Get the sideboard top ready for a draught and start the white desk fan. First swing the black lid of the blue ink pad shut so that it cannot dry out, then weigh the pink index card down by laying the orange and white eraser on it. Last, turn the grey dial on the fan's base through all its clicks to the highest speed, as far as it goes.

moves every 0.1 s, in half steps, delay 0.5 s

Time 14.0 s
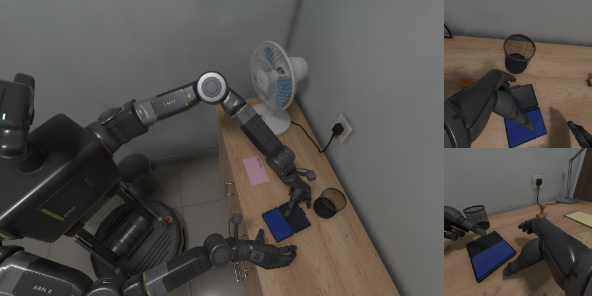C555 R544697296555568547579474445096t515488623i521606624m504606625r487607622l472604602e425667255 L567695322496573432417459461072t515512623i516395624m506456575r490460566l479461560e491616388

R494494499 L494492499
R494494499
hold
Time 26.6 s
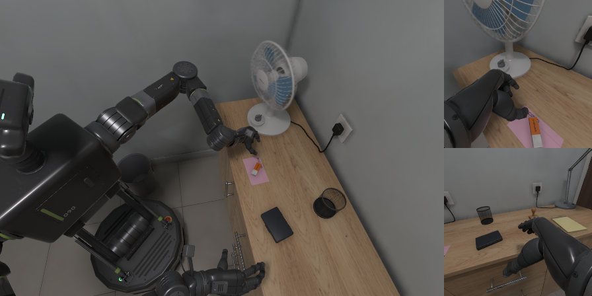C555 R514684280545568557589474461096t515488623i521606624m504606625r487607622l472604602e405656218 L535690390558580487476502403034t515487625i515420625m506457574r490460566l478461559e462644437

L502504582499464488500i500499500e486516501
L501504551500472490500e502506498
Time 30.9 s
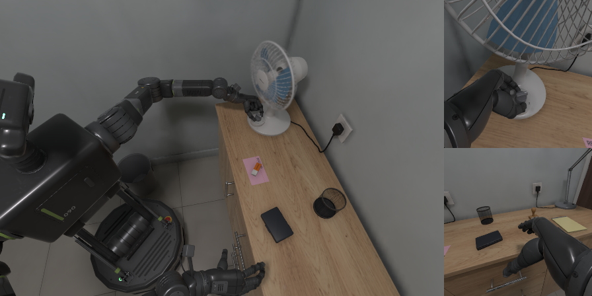C555 R514684280545568557589474461096t515488623i521606624m504606625r487607622l472604602e405656217 L541697434545569443421500438017t516475624i516430625m506455563r490458556l478458551e421668446

Lm500500505l500501503
Lm500499504r500501505l500500502
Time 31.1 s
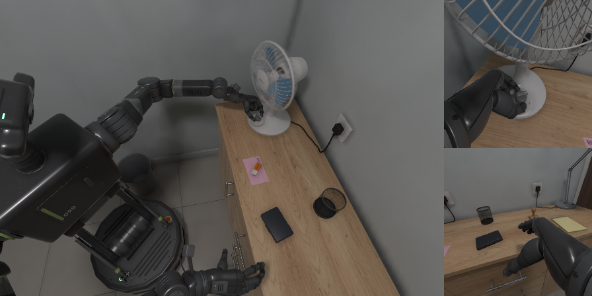C555 R514684280545568557589474461096t515488623i521606624m504606625r487607622l472604602e405656217 L541697434545569443421500438018t516476624i516429625m506455563r490458556l478458551e421668446

Lr500500502l500500502
Li499500500r500500502
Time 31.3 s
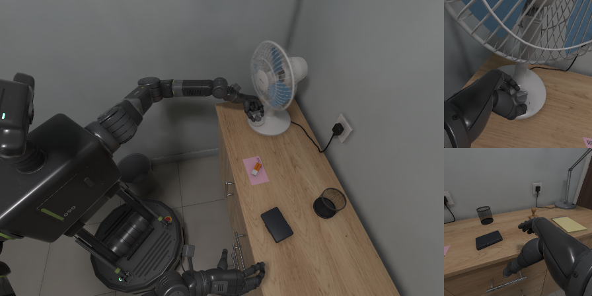C555 R514684280545568557589474461096t515488623i521606624m504606625r487607622l472604602e405656217 L541697434545569443421500438023t516479624i516426625m506456567r490459559l478459552e421668446

hold
Ll501500502
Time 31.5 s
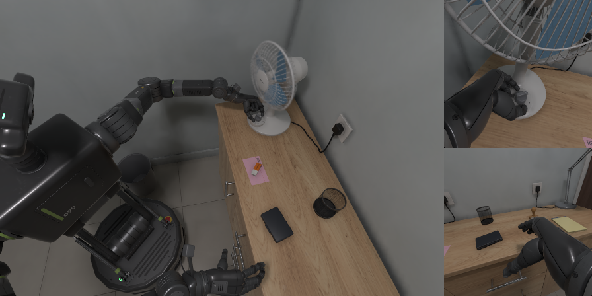C555 R514684280545568557588474461096t515488623i521606624m504606625r487607622l472604602e405656217 L541697434545569443421500438024t515481624i516425625m506457571r490459562l479461556e421668446

hold
hold
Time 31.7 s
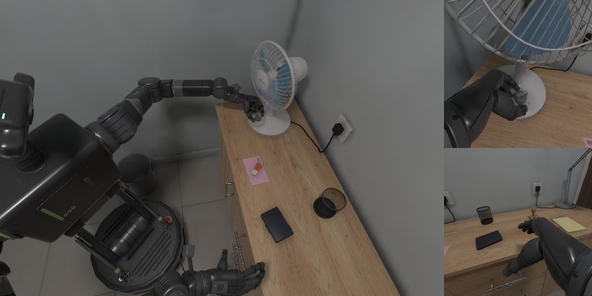C555 R514684280545568557588474461096t515488623i521606624m504606625r487607622l472604602e405656217 L541697434545569443421500438025t515481624i516425625m506457573r490460565l478461557e421668446

hold
hold
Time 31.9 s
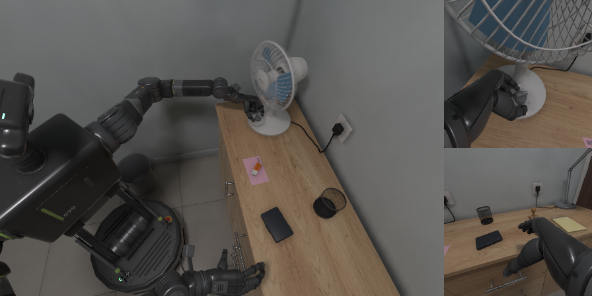C555 R514684280545568557588474461096t515488623i521606624m504606625r487607622l472604602e405656217 L541697434545569443421500438025t515481624i515425625m506456574r490460565l478461558e421668446

hold
hold
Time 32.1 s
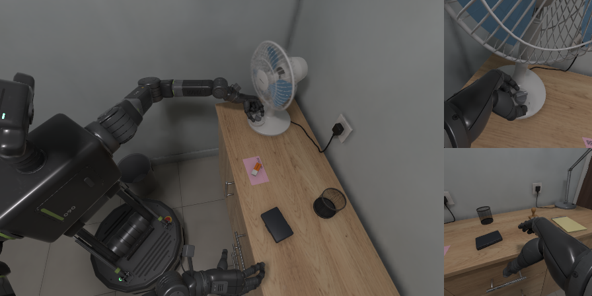C555 R514684280545568557588474461096t515488623i521606624m504606625r487607622l472604602e405656217 L541697434545569443421500438025t515481624i515425625m506456574r490460566l479461559e421668446

hold
Li501500500
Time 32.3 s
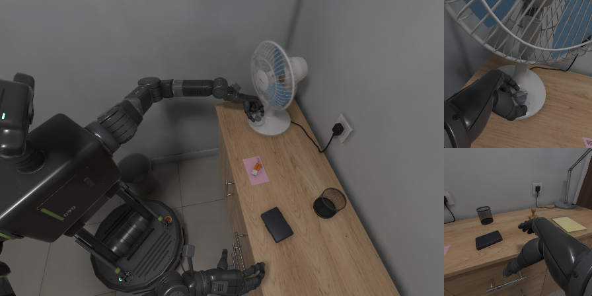C555 R514684280545568557588474461096t515488623i521606624m504606625r487607622l472604602e405656217 L541697434545569443421500438025t515481624i515425625m506456574r490460566l479461559e421668446

hold
hold
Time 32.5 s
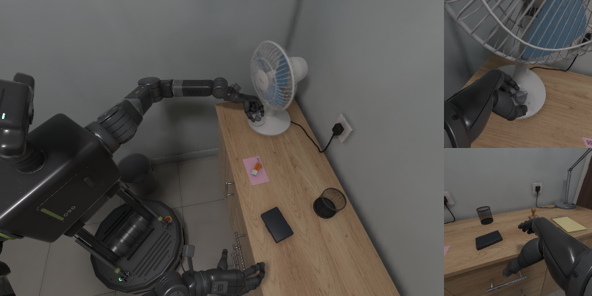C555 R514684280545568557588474461096t515488623i521606624m504606625r487607622l472604602e405656217 L541697434545569443421500438025t515481624i515425625m506456574r490460566l479461559e421668446

Lt500501501
Li499500500
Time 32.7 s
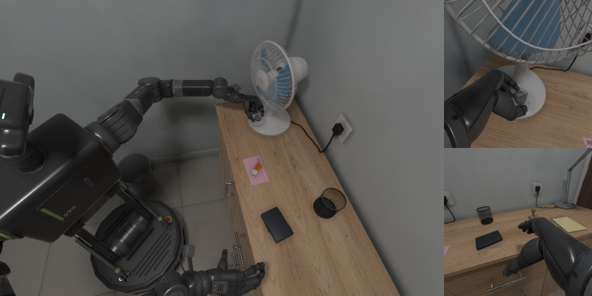C555 R514684280545568557588474461096t515488623i521606624m504606625r487607622l472604602e405656217 L541697434545569443421500438025t515481624i515425625m506456574r490460566l479461559e421668446

hold
Lt499500500
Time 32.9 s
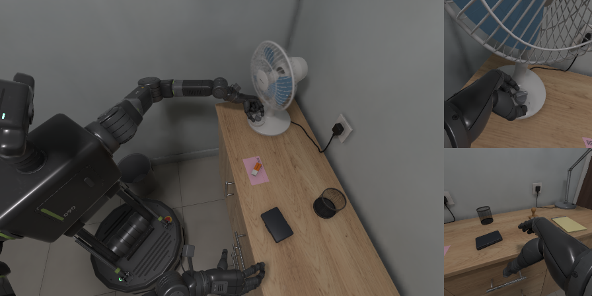C555 R514684280545568557588474461096t515488623i521606624m504606625r487607622l472604602e405656217 L541697434545569443421500438025t515481624i515425625m506456574r490460566l479461559e421668446

L498498498502496500500
L497498497502490500500
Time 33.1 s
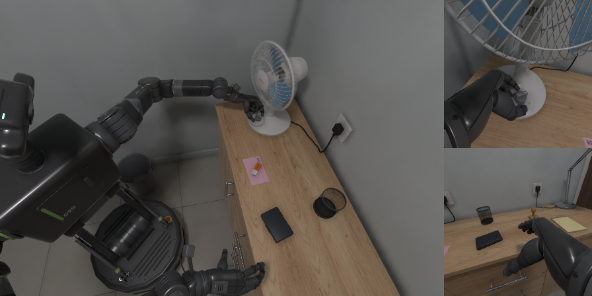C555 R514684280545568557588474461096t515488623i521606624m504606625r487607622l472604602e405656217 L541697434545569443421500438025t515481624i516425625m506456574r490460566l479461559e421668446

L497498497500480500500
L497498495500470500500
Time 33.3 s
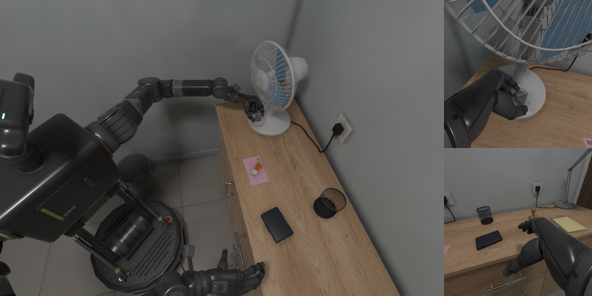C555 R514684280545568557588474461096t515488623i521606624m504606625r487607622l472604602e405656217 L541697434545569443421500438026t516481625i516425625m506456574r490460566l479461559e421668446

L495498495500462500500
L496498493500460500500
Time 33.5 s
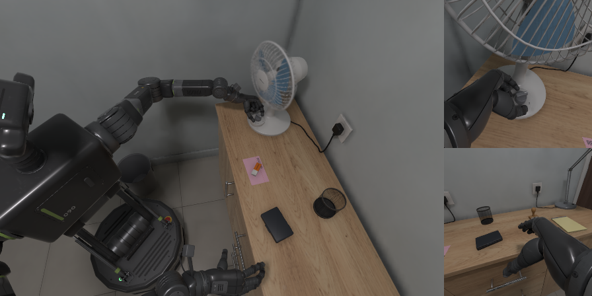C555 R514684280545568557588474461096t515488623i521606624m504606625r487607622l472604602e405656217 L541697434545569443422500438026t516481625i515425625m506456574r490460566l479461559e421668446

L496498493500460500500t498500499
L497498495502460500500e518534480
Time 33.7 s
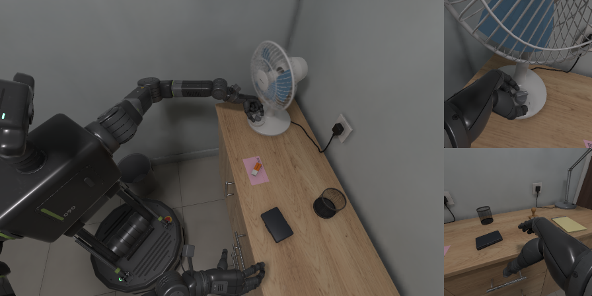C555 R514684280545568557588474461096t515488623i521606624m504606625r487607622l472604602e405656217 L541697434547570446424500435026t516481625i515425625m506456574r490460566l479461559e420668446

L497498495502458500500
L499498494500460500500
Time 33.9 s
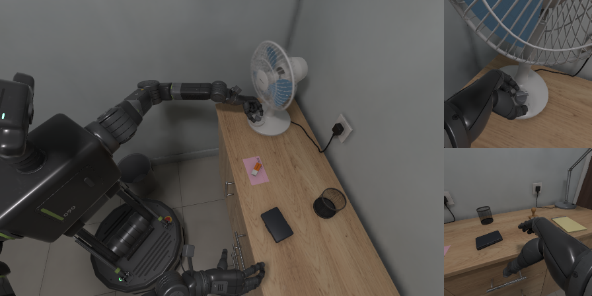C555 R514684280545568557588474461096t515488623i521606624m504606625r487607622l472604602e405656217 L541697434553569451433500426026t515481625i515425625m506456574r490460566l479461559e420671445

L499498494500460500500
L499498494500460500500e539512483
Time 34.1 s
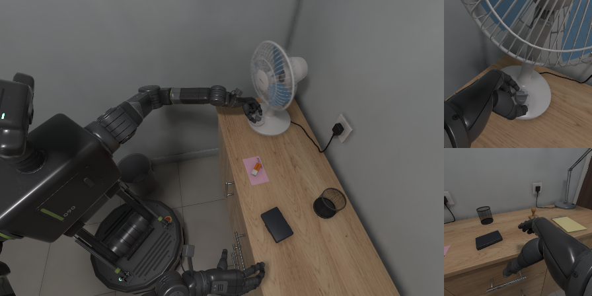C555 R514684280545568557588474461096t515488623i521606624m504606625r487607622l472604602e405656217 L540697433559569459444500417026t515481625i515425625m506456574r490460566l479461559e420675443

L499498494502466500500
L499496496502482500500t500501501
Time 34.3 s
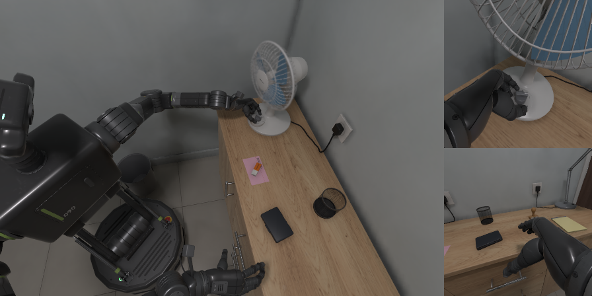C555 R514685280545568557588474461096t515488623i521606624m504606625r487607622l472604602e405656217 L540697433565570469456500410026t515481624i515425625m506456574r490460566l479461559e421679441

L498498498500494500500
L498498498
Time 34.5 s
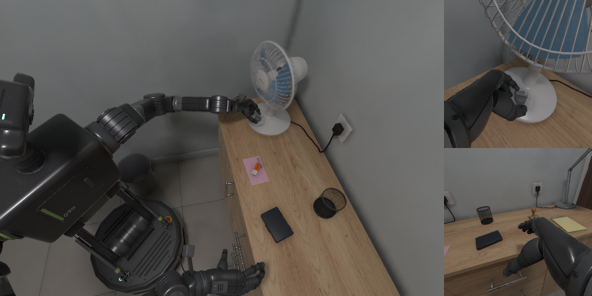C555 R514684280545568557588474461096t515488623i521606624m504606625r487607622l472604602e405656217 L540697433568569478469500405025t514481624i515425625m506456574r490460566l479461559e424682439

Lt500495500i500505500
Lt500490500i500511500
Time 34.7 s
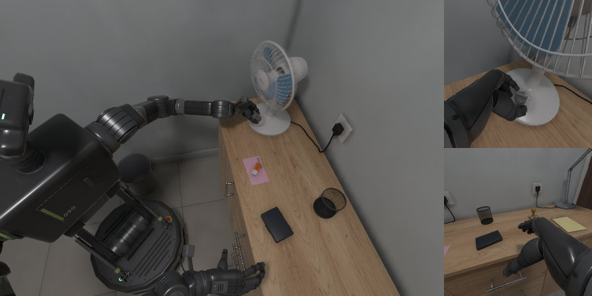C555 R514684280545568557588474461096t515488623i521606624m504606625r487607622l472604602e405656217 L540697433571569488483500401025t514481624i515425625m506456574r490460566l479461559e428684437

Lt500496500i500503500
Lt501492499i501507499m500500498r500499499l500500499
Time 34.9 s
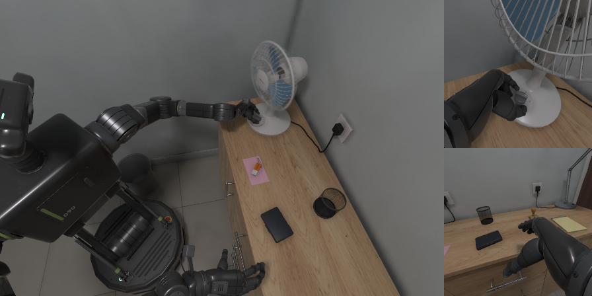C555 R514685280545568557589474461096t515488623i521606624m504606625r487607622l472604602e405656218 L540697433572569492488500401026t514481624i515425625m506456574r490460566l479461559e430684436

Lt501490497i502509497m500500497r500500497l500500497
Lt500492498i501507498
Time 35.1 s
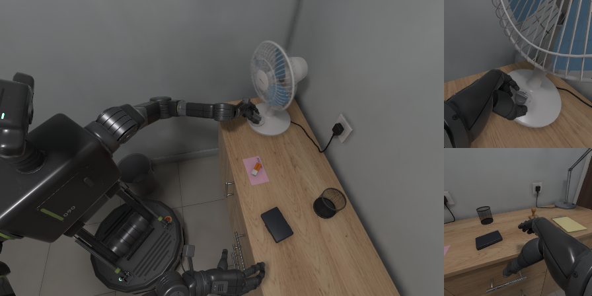C555 R514685280545568557589474461096t515488623i521606624m504606625r487607622l472604602e405656218 L540697433572569492488500401026t515481625i515425625m506456574r490460566l479461559e431684436

L498498500500508500500t500494499i500505499m500500497r500500497
L498498502500524500500m500500497r500500497l501499498
